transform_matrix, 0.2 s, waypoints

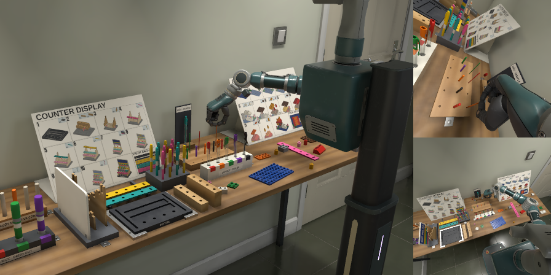R 656 -57 111, 3 -1 -100, 42 91 0, 0, tips 18 38 106, 19 52 108, 7 43 71, -10 40 63, -21 39 57. Base. Camera -709 1152 785, 71 -60 -37, -64 -77 4
matrix: -0.909 0.415 0.030 0.656 0.415 0.910 -0.008 -0.057 -0.031 0.005 -1.000 0.111; gripper: 0.000; thumb: 0.018 0.038 0.106; index: 0.019 0.052 0.108; middle: 0.007 0.043 0.071; ring: -0.010 0.040 0.063; little: -0.021 0.039 0.057
base: 0.000 0.000 0.000

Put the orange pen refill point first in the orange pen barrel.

matrix: -0.909 0.415 0.030 0.652 0.415 0.910 -0.009 -0.053 -0.031 0.005 -1.000 0.145; thumb: 0.018 0.040 0.105; index: 0.019 0.050 0.106; ring: -0.009 0.041 0.064
base: 0.000 -0.001 0.000
